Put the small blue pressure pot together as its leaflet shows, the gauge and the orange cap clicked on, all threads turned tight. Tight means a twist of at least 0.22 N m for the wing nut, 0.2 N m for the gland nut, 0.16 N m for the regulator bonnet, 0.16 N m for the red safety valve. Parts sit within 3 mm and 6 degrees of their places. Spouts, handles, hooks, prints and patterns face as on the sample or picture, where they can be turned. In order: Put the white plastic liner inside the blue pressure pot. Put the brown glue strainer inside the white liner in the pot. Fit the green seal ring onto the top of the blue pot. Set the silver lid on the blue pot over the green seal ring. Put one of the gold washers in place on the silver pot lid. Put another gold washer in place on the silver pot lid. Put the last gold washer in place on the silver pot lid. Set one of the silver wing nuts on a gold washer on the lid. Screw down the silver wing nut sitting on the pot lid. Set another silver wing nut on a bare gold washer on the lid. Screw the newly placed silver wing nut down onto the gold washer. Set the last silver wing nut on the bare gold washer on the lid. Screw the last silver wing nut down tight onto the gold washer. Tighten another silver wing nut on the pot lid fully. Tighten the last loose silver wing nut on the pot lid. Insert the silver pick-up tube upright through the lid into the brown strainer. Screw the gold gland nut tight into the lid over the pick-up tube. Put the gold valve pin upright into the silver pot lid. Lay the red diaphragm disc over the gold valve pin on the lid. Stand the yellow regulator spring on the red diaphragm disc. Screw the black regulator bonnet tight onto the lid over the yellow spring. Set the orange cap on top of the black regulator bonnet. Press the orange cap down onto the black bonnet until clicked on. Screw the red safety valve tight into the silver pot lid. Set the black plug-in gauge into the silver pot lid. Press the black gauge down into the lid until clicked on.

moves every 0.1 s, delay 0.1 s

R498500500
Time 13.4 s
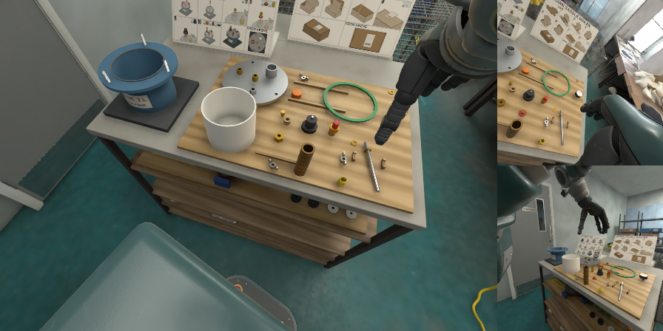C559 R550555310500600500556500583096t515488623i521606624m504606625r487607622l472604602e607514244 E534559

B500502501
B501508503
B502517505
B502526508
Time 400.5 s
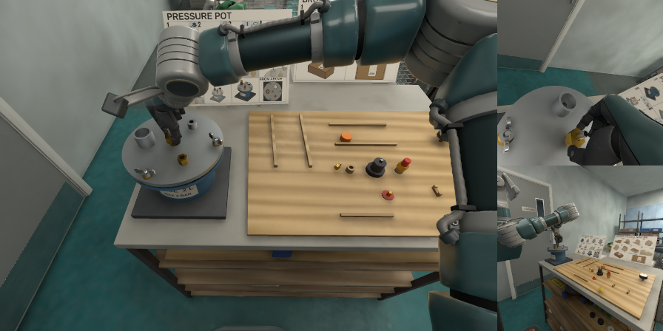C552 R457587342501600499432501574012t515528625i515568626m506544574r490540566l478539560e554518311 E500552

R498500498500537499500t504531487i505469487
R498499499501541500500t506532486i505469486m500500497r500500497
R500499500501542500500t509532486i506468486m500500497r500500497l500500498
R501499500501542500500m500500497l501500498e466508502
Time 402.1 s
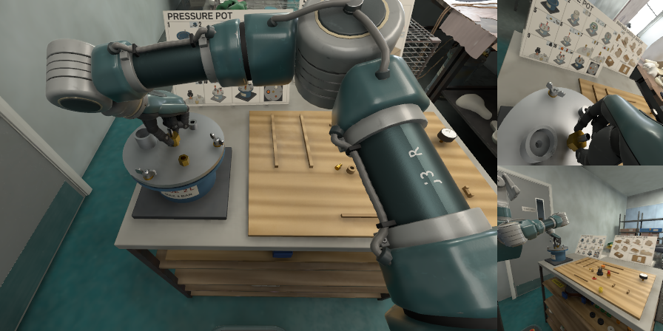C552 R457587342501600501553499585008t502531622i519563625m506545562r490542556l478541551e526527313 E500552

R503500497t500499500i500501500
Rt501498500i500501500
Rt500497500i500501500
Rt505490501i499509500m500500504r499500503l500499503
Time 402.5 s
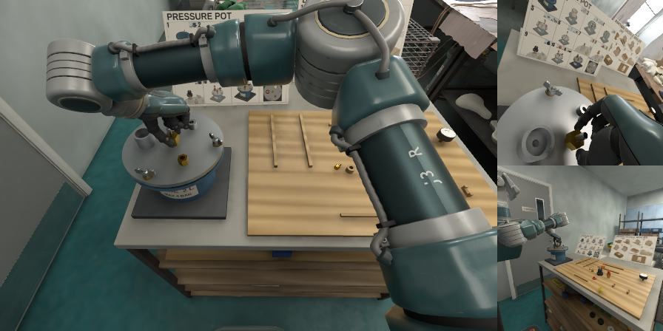C552 R457587342501600500554499584011t501529622i519566626m506544563r491541556l478541551e526527314 E500552

Rt509491501i497511499m500500506r500499504
Rt511494501i497507499m500499507r500499507l501497504
Rt508498501i498501500m500500506l501499505
Rt505500501i499497501m500500505
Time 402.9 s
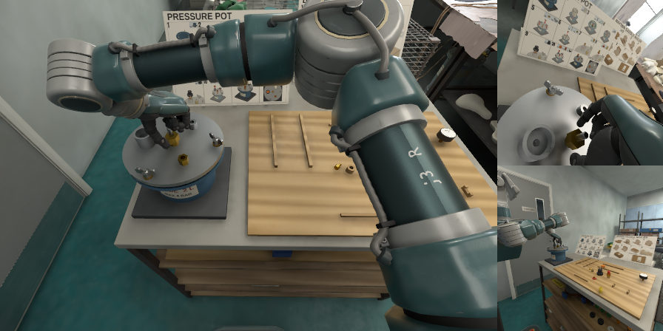C552 R457587342501600500554499584024t510520624i517576625m506544569r491540561l478540554e526527314 E500552

Ri499498500r500500502
Rl500500502
Rr499500502
hold
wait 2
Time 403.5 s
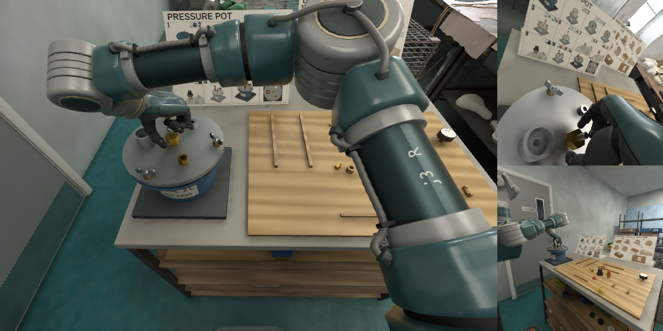C552 R457587342501600500554500584023t514520625i515573625m506544574r490540566l479539560e526527314 E500552

R501499499t501500500
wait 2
R500500499
hold
R500499499t500503500i500498500
R500491499t500505500i500496500
R501482499500499500500t500505500
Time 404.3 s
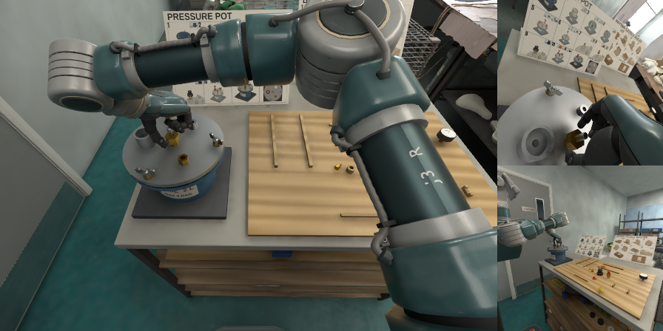C552 R457587342501600500554500584023t515521625i515573625m506544574r490540566l479539560e526527314 E500552

R505470499500498499500t500504500i500496500
R513464499500495497500t500505499i500496500r500501500
R526474500501490494500t501519494i502482495m500500498r500501498l500500498e525482497
R538490501501486492500t500502500i500498500m499500500r500501500l501500500e534477494
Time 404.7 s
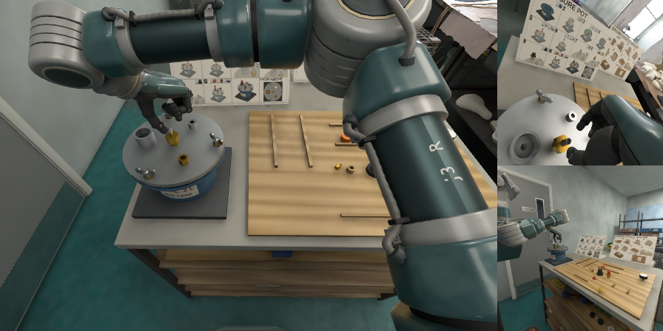C552 R460576342503600500551498586014t515526624i515569625m506544574r490540566l479539560e529521313 E500552

R543505501500485490500t499495501i499503501m500500501r500500501l500500501e538481494
R544513500500485490500t499490503l500500501
R543518501501485490500
R543519501501484490500
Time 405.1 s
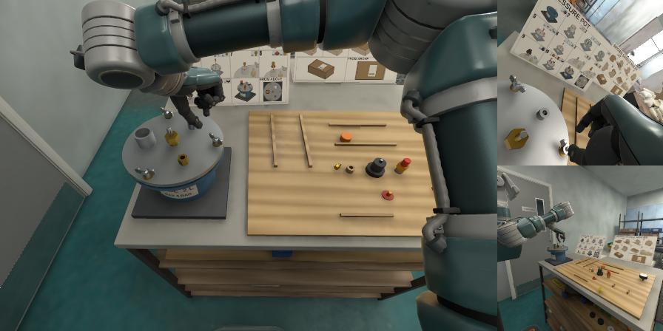C552 R480577344518598504528491596012t515527624i515566625m506544574r490540566l478539560e550515311 E500552

R543519500500484490500i500501500e540502494
R543519500500485490500
R543518500501485490500e541510492
R543519500501484489500
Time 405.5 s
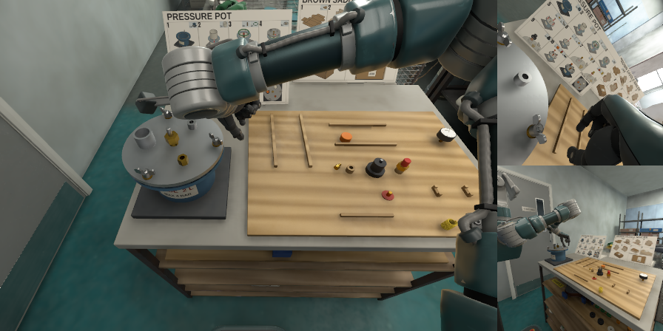C552 R498584345529595509506489599014t515527625i515567625m507544575r490540566l478539560e563516308 E500552

R543519500501484489500
R543518500501485490500
R543518500501485490500
R543519500501484490500e542509476
